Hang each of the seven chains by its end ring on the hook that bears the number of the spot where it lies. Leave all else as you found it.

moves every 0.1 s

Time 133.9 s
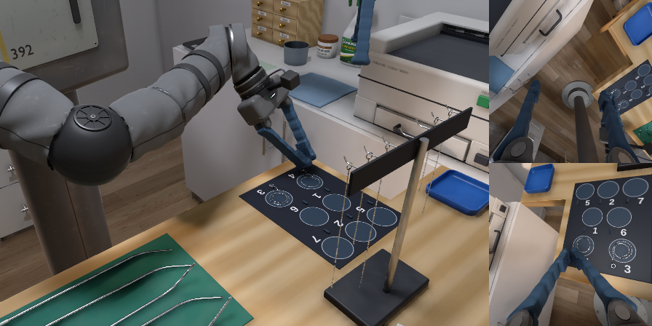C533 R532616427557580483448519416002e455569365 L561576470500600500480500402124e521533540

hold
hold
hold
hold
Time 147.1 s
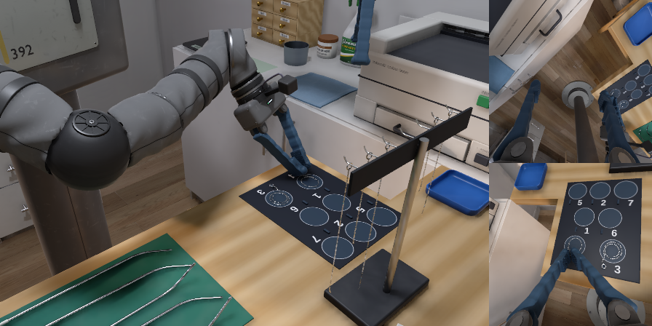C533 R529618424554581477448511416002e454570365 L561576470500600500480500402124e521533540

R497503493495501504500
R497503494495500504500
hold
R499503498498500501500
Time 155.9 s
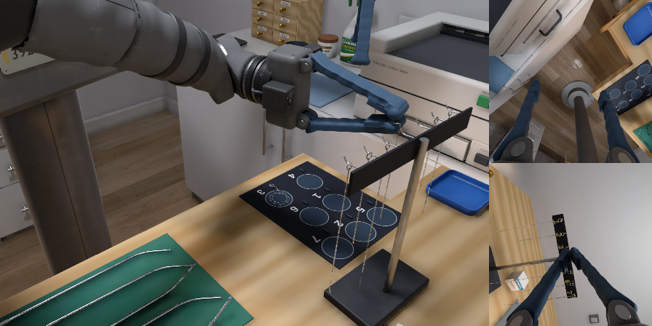C533 R546558361580500440500400500000e449518341 L561576470500600500480500402124e521533540

R501499496
R501501497
R501501497
R501502498
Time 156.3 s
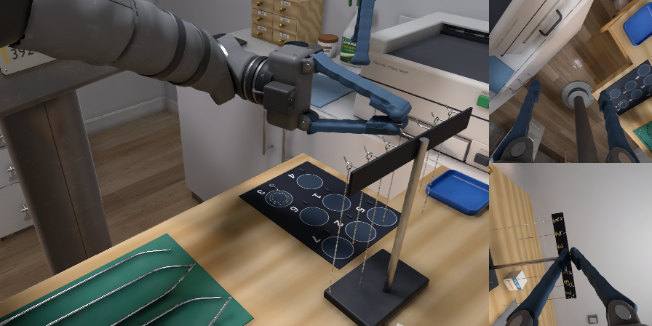C533 R547558360580500440500400501000e449518341 L561576470500600500480500402124e521533540

R501502498
R501503498
hold
R500503499
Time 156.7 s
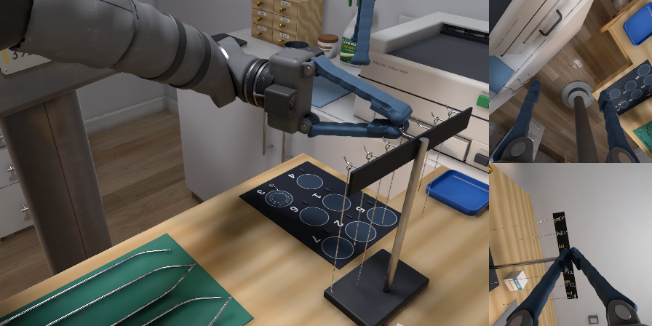C533 R547559359580500440500400500000e449519341 L561576470500600500480500402124e521533540

hold
hold
hold
hold
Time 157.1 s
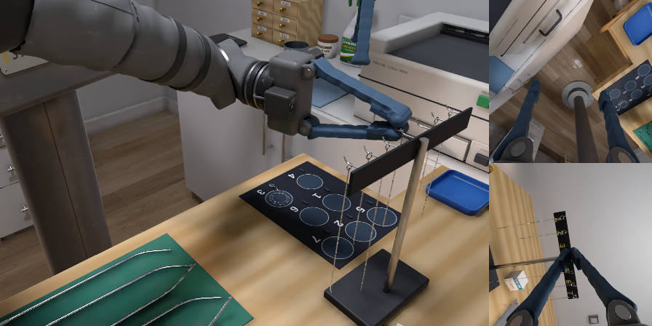C533 R547559359580500440500400501000e449519341 L561576470500600500480500402124e521533540

hold
hold
hold
hold
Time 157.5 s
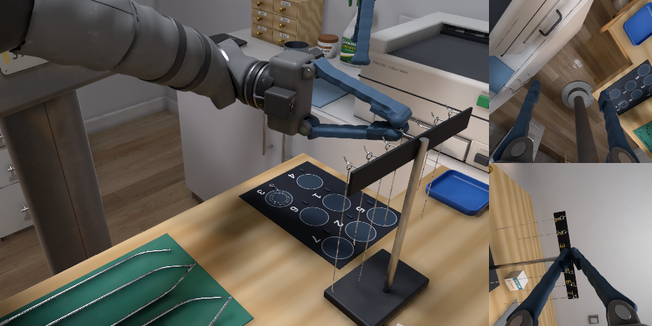C533 R547559359580500440500400501000e449519341 L561576470500600500480500402124e521533540

hold
hold
hold
hold
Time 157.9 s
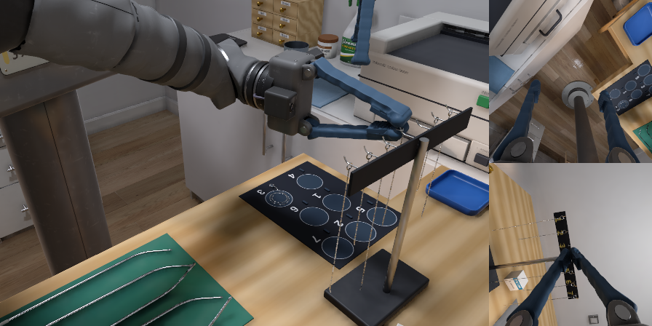C533 R547559359580500440500400501000e449519341 L561576470500600500480500402124e521533540

hold
hold
hold
hold
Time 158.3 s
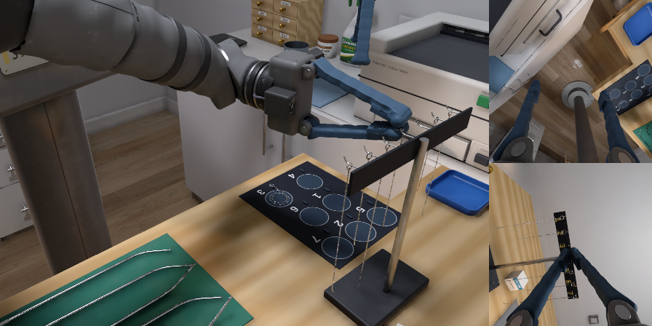C533 R547559359580500440500400501000e449519341 L561576470500600500480500402124e521533540

hold
hold
hold
hold
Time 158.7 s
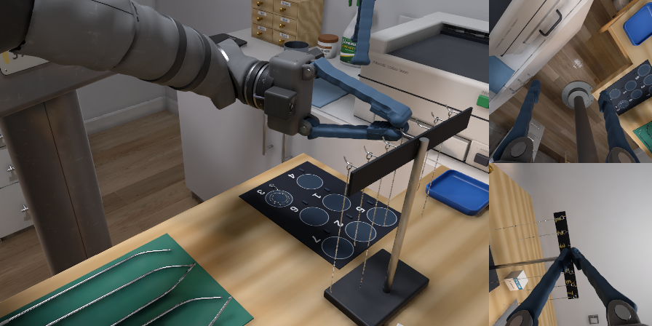C533 R547559359580500440500400501000e449519341 L561576470500600500480500402124e521533540

hold
hold
hold
hold
hold
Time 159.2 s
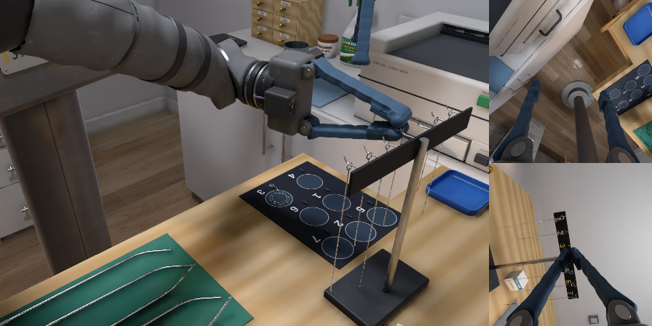C533 R547559359580500440500400501000e449519341 L561576470500600500480500402124e521533540

hold
hold
R500500500500500500507
hold
hold
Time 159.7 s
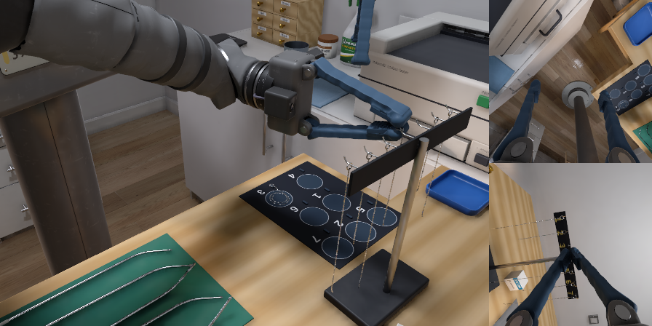C533 R547559359580500440500400501000e449519341 L561576470500600500480500402124e521533540

hold
hold
hold
hold
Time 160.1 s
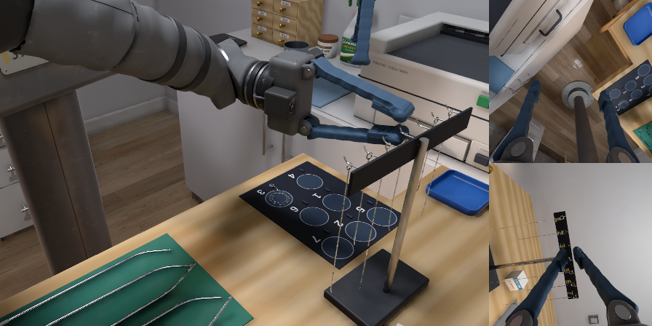C533 R547559359580500440500400501013e449519341 L561576470500600500480500402124e521533540

hold
hold
R500501500
R499503501
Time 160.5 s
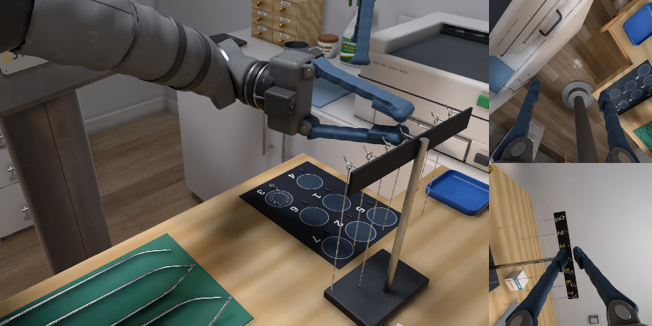C533 R547559359580500440500400501013e449519341 L561576470500600500480500402124e521533540

R499506502
R498509504e502503503
R497510507
R495511510
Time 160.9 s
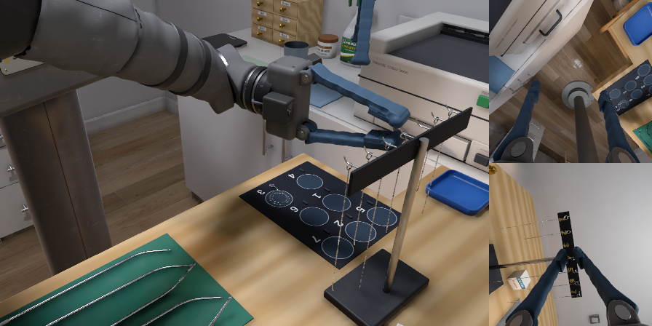C533 R546562360580500440500400500013e450520342 L561576470500600500480500402124e521533540

R493510513
R492508515
R493504513
hold
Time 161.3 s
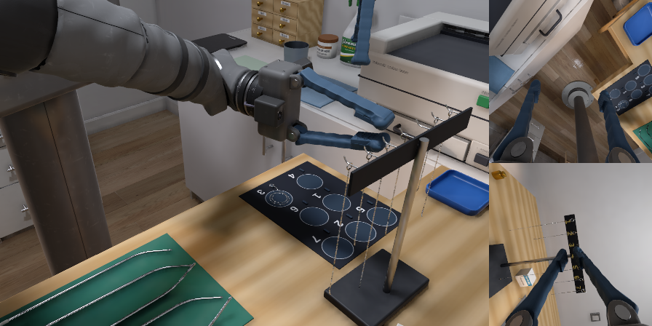C533 R544565365580500440501400500013e451524343 L561576470500600500480500402124e521533540

R499501502
hold
hold
hold
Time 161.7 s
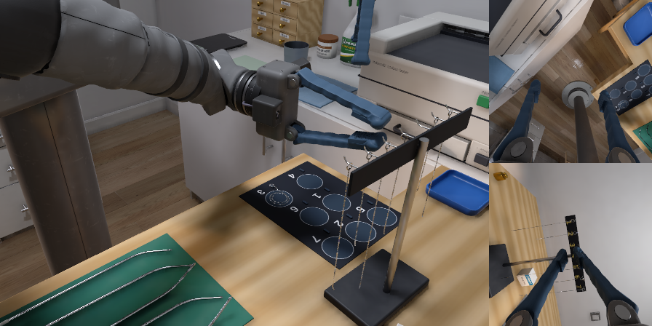C533 R543565366580500440500400501013e451525343 L561576470500600500480500402124e521533540

hold
hold
hold
hold
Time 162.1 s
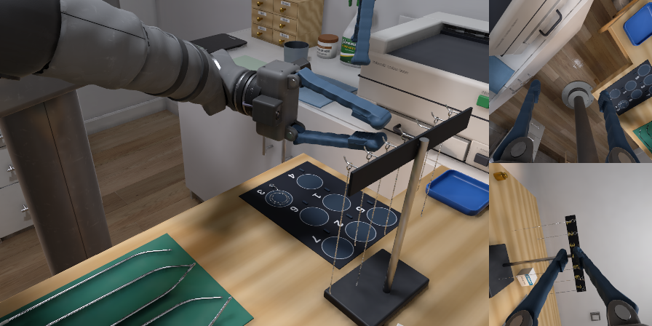C533 R543565366580500440500400501013e451525343 L561576470500600500480500402124e521533540

hold
hold
hold
hold
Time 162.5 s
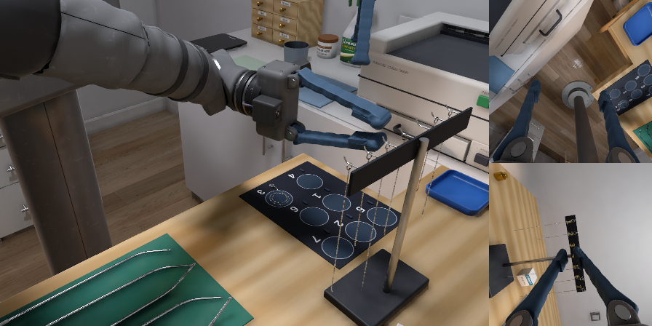C533 R543565366580500440500400501013e451525343 L561576470500600500480500402124e521533540

hold
hold
hold
hold
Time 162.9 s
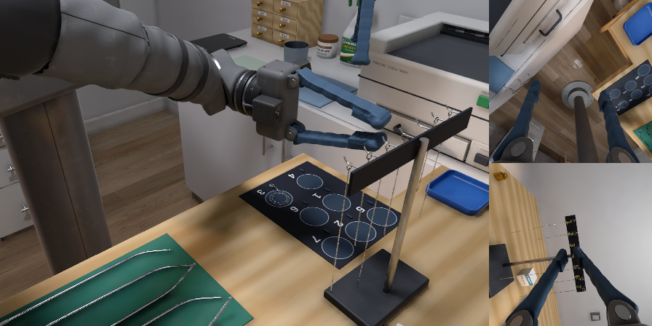C533 R543565366580500440500400501013e451525343 L561576470500600500480500402124e521533540

hold
hold
hold
hold
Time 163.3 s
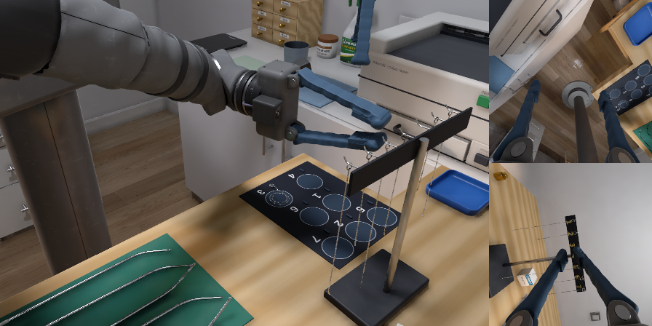C533 R543565366580500440500400501013e451525343 L561576470500600500480500402124e521533540

hold
hold
hold
hold
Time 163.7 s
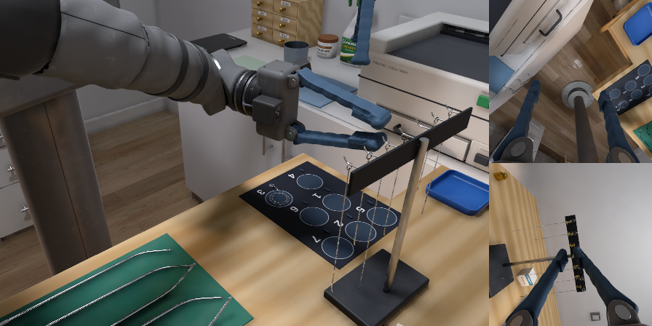C533 R543565366580500440500400501013e451525343 L561576470500600500480500402124e521533540

hold
hold
hold
hold
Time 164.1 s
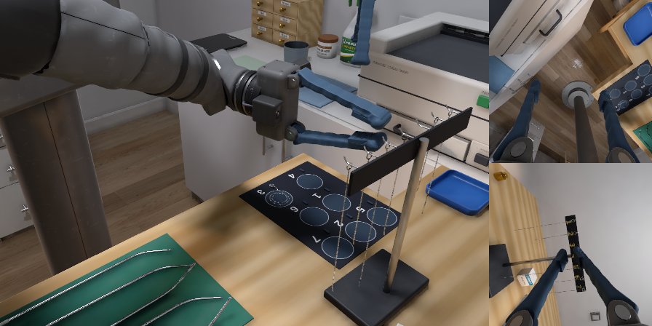C533 R543565366580500440500400501013e451525343 L561576470500600500480500402124e521533540

hold
hold
hold
hold
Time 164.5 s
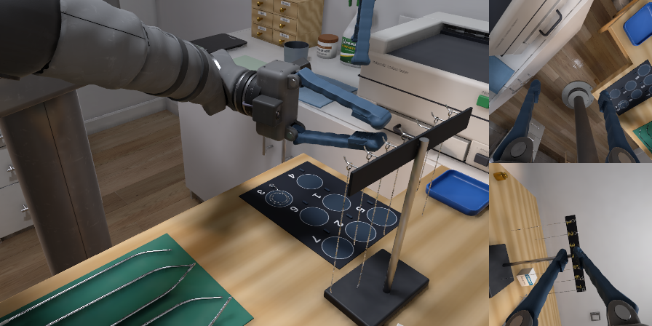C533 R543565366580500440500400501013e451525343 L561576470500600500480500402124e521533540

hold
hold
hold
hold
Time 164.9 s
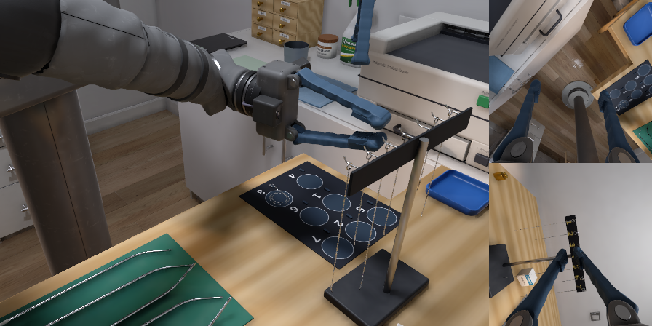C533 R543565366580500440500400501013e451525343 L561576470500600500480500402124e521533540

hold
hold
hold
R499501501504502499493
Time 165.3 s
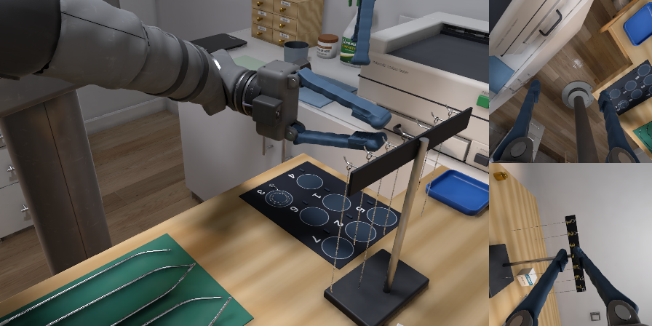C533 R543565366580500440500400501013e451525343 L561576470500600500480500402124e521533540

R498501502508505499500
R496503503513509498500e505516506
R495504505516512497500e507521509
R493505508518514496500e508526512
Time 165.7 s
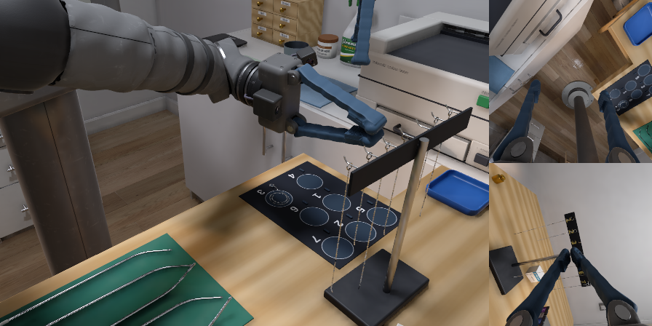C533 R542566367575507434498401487002e453529344 L561576470500600500480500402124e521533540

R492506510519514495500e508530514
R490507513519514495500e508531516
R489509516518514494500e508532518
R488510519518513494500e508526520
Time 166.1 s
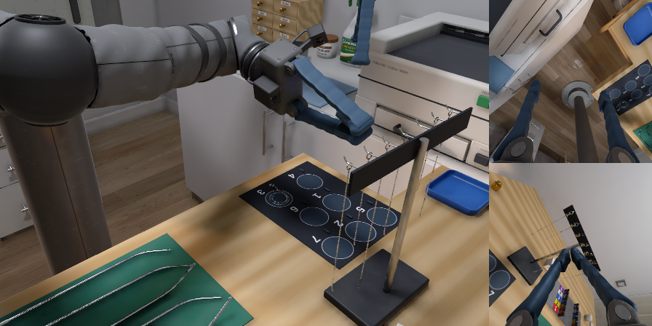C533 R539568371563520425488407465002e455540349 L561576470500600500480500402124e521533540

R488512522518512494500e510509522
R487513524518512494500e511490523
R485514526518512493500e512472524
R484515527518511493500e511462525
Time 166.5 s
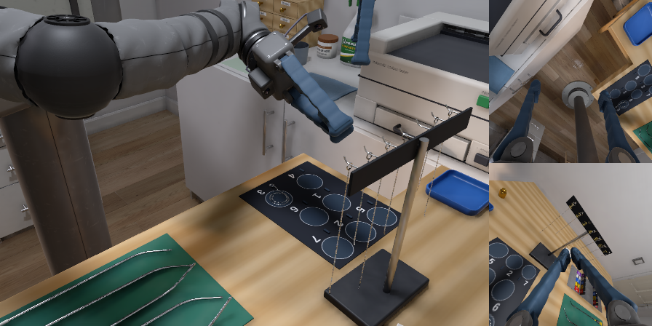C533 R534573379554533422476418448002e459539357 L561576470500600500480500402124e521533540

R484516527518510493500e508457525
R485518527519510494500e506464522
R485519528519509494500
R485520528519508494500
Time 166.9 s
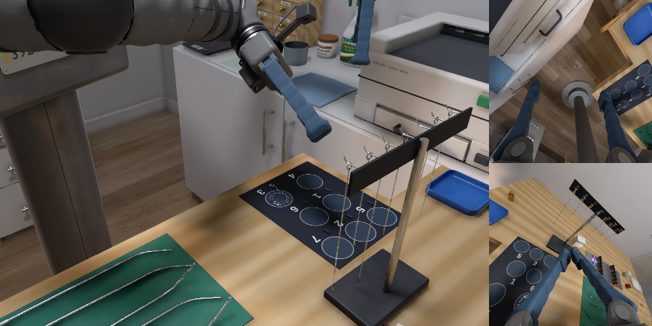C533 R528579389548545425462433436002e461527365 L561576470500600500480500402124e521533540

R486521528519507493500
R487522527519506493500
R488523526519506493500
R488524525519505494500e500516496
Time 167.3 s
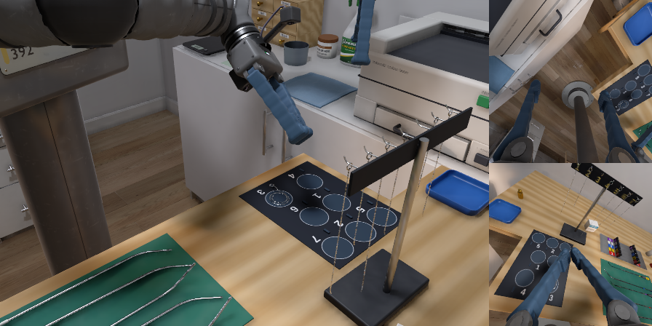C533 R524586398547558433452453426002e462527368 L561576470500600500480500402124e521533540

R488525524519504494500e499521493
R489528523519503494500e498526489
R490528522519503494500e497528488
R492530520519503494500
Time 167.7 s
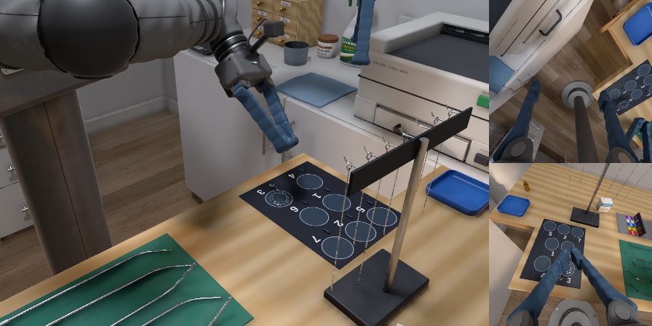C533 R519596406548568445445475420002e461535365 L561576470500600500480500402124e521533540

R492531518519502494500
R494532515519501495500e488545480
R495531512519501495500e485549478
R496530509519501495500
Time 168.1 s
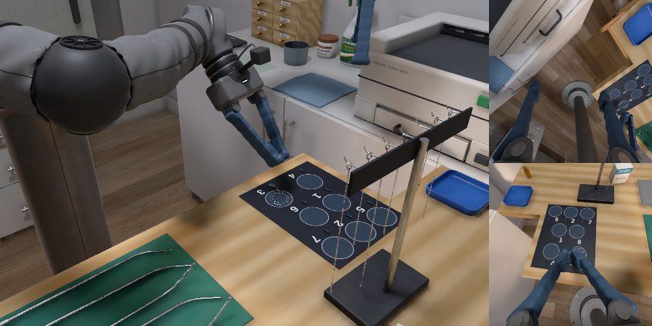C533 R517607412552576461442497418002e458549358 L561576470500600500480500402124e521533540

R498526507518500495500
R499520505516500496500
R500514503513500497500
R500507501508500499500
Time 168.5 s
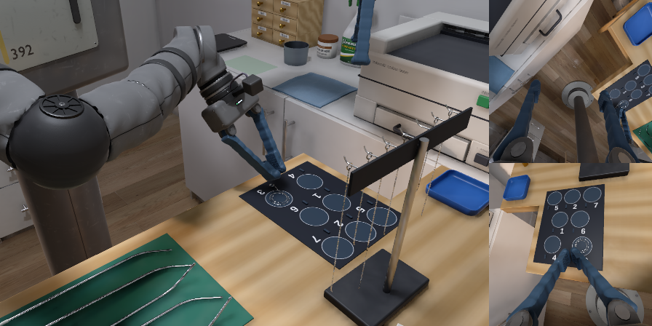C533 R516614414555580476442516420002e452560351 L561576470500600500480500402124e521533540

hold
hold
hold
R503503502502500498500
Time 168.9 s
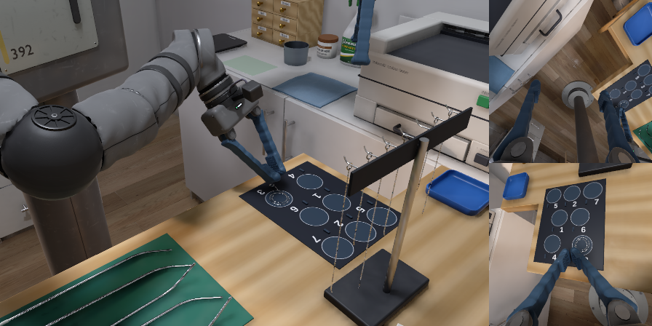C533 R516615414555581479442519421002e451562350 L561576470500600500480500402124e521533540

R505506503503500497500
R505508503503500497500
R502507501
hold
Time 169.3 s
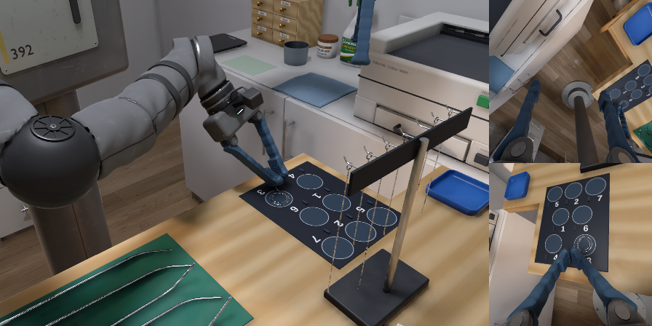C533 R518617415557580481443523421002e450564349 L561576470500600500480500402124e521533540

R500502500
R499502500
R498502500
R496502500
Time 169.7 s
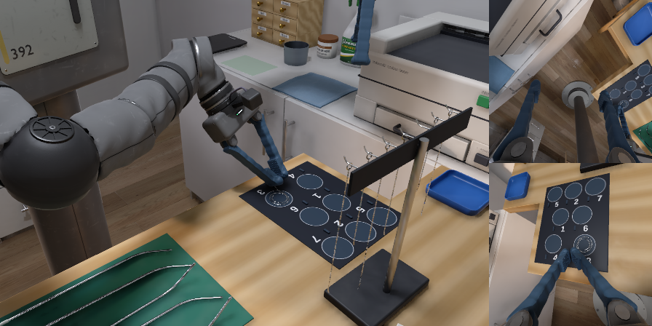C533 R518617415558579481443523421002e450564349 L561576470500600500480500402124e521533540

R495502500
R494502501
R495503501
R495503501
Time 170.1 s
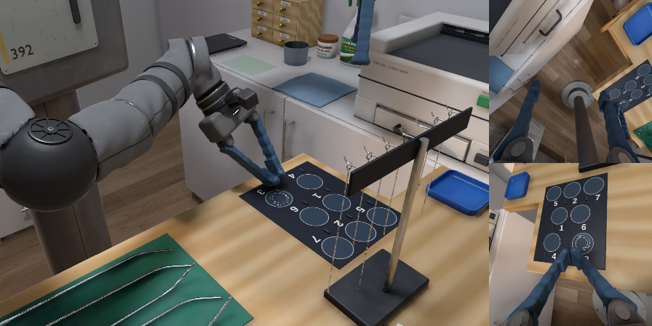C533 R516617415558579481443523421002e450565349 L561576470500600500480500402124e521533540

R495504501
R494505501
R494504501
R496500500
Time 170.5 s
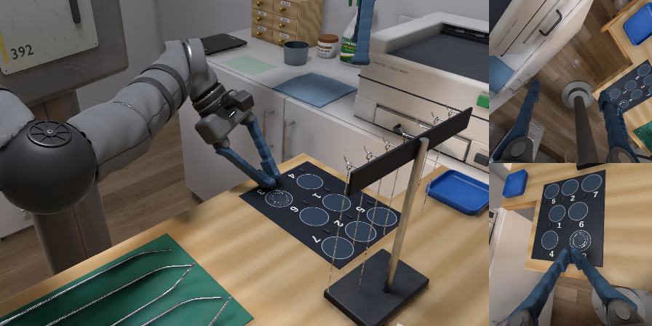C533 R514618415558580481443523421002e449565348 L561576470500600500480500402124e521533540

R498495500
R501491498499500501500
R504489496497500502500
hold
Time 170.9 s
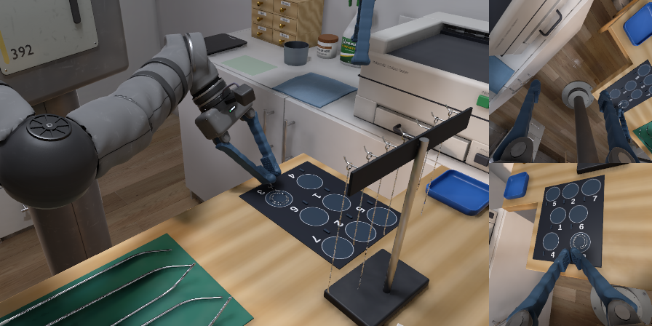C533 R515616414557580480443521421002e450563348 L561576470500600500480500402124e521533540

hold
hold
hold
hold
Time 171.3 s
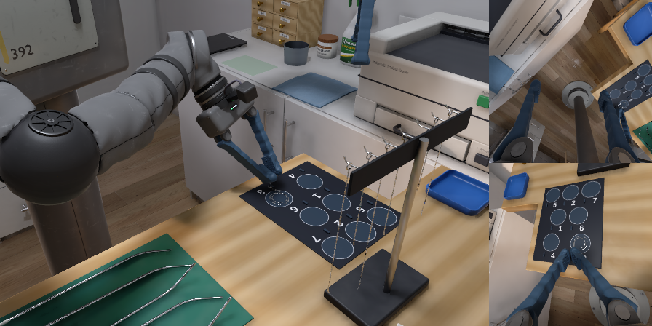C533 R515615414556580479443520421002e450562349 L561576470500600500480500402124e521533540

hold
hold
hold
hold
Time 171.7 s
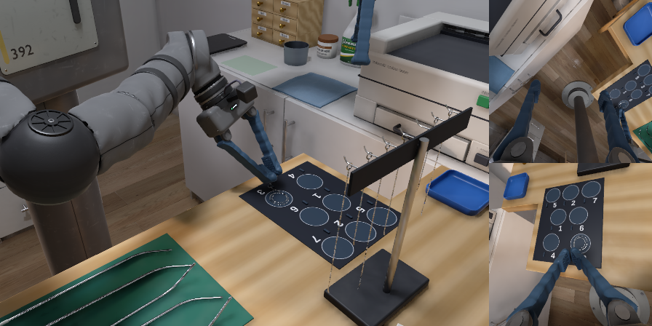C533 R515615414556580479443520421002e450562349 L561576470500600500480500402124e521533540

R502500498500506501500
R503501497501511503500
R503501497501515503500
R502502496501515503500
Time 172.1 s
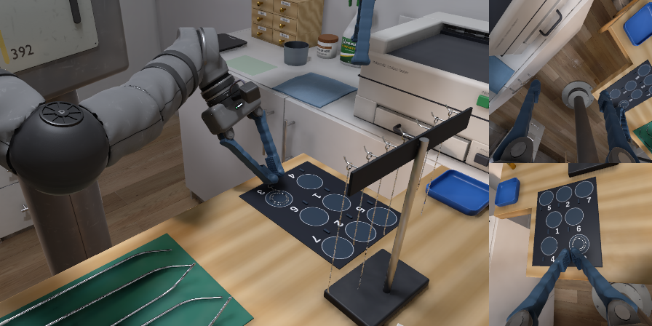C533 R516616413551582473432519429002e452562352 L561576470500600500480500402124e521533540

R501504498500511502500
R501506498500506501500
R500507500
R500507499
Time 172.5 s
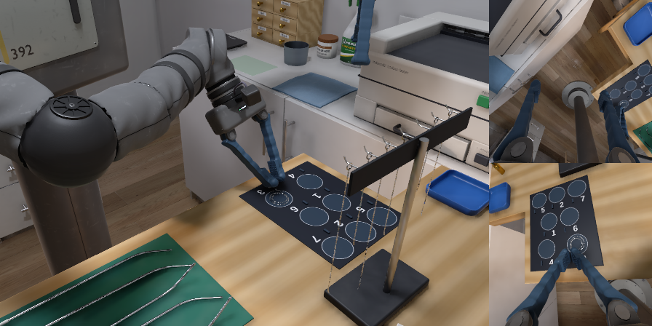C533 R516618413548583470427518434002e454561355 L561576470500600500480500402124e521533540

R499505499
R499503499
R497501498500500501500
R497501497
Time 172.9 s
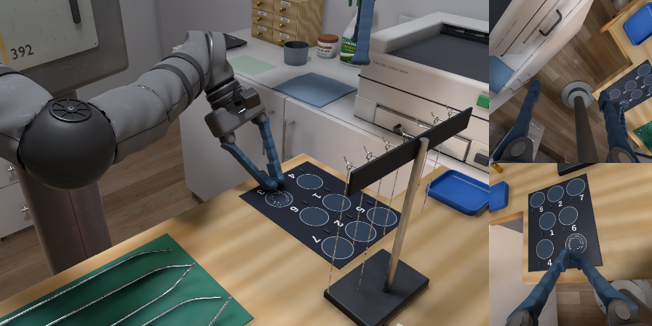C533 R515619412547583470427518434002e453562355 L561576470500600500480500402124e521533540

R497501497499500501500
R498501497
R498501498
hold
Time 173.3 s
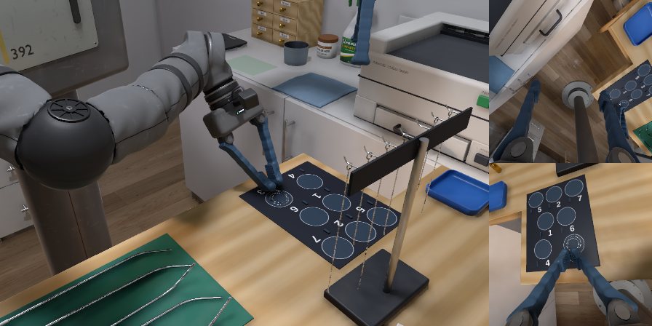C533 R515619412547583469427517434002e453562354 L561576470500600500480500402124e521533540

hold
hold
R500501500
hold
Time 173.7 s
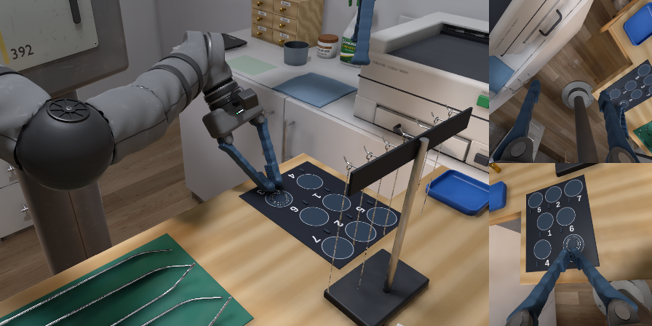C533 R514619411547583469427517434002e453562354 L561576470500600500480500402124e521533540

hold
hold
hold
hold
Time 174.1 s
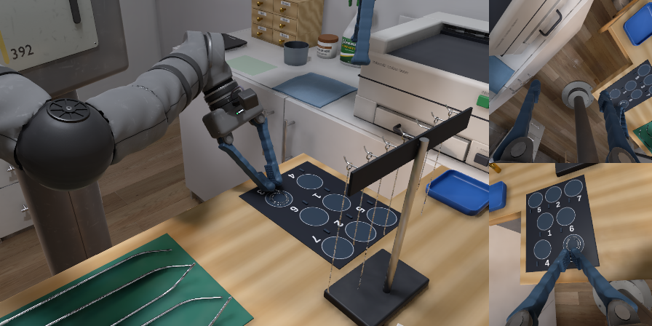C533 R514619411547583469427517434002e453562354 L561576470500600500480500402124e521533540

hold
hold
hold
hold
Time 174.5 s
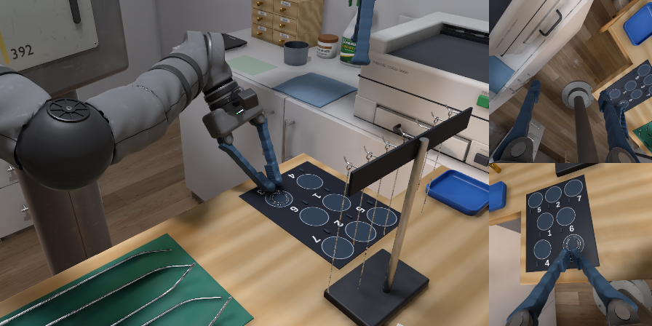C533 R514619411547583469427517434002e453562354 L561576470500600500480500402124e521533540

hold
hold
hold
hold
